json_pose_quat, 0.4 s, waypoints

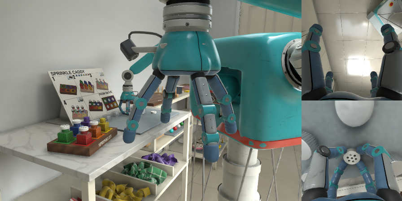R 291 -642 21, 0 1 -100, 97 -25 0, 30, tips 0 -21 122, 22 0 122, 0 22 122, -21 0 122. L 393 372 240, 0 0 -100, 0 -100 0, 126, tips 0 73 123, 73 0 123, 0 -73 123, -73 0 123. Base. Camera 515 646 335, -27 -95 -18, -96 27 1
{"right": {"position": [0.291, -0.642, 0.021], "rotation": [0.003, -0.791, -0.612, -0.002], "gripper": 0.030, "thumb": [0.000, -0.021, 0.122], "index": [0.022, 0.000, 0.122], "middle": [0.000, 0.022, 0.122], "ring": [-0.021, 0.000, 0.122]}, "left": {"position": [0.393, 0.372, 0.240], "rotation": [0.000, 1.000, 0.000, -0.001], "gripper": 0.126, "thumb": [0.000, 0.073, 0.123], "index": [0.073, 0.000, 0.123], "middle": [0.000, -0.073, 0.123], "ring": [-0.073, 0.000, 0.123]}, "base": [0.000, 0.000, 0.000]}

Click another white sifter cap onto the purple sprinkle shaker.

{"right": {"position": [0.290, -0.642, 0.022], "rotation": [0.004, -0.791, -0.612, 0.001], "gripper": 0.014, "thumb": [0.000, -0.014, 0.120], "index": [0.010, 0.000, 0.118], "middle": [0.000, 0.011, 0.118], "ring": [-0.011, 0.000, 0.118]}}
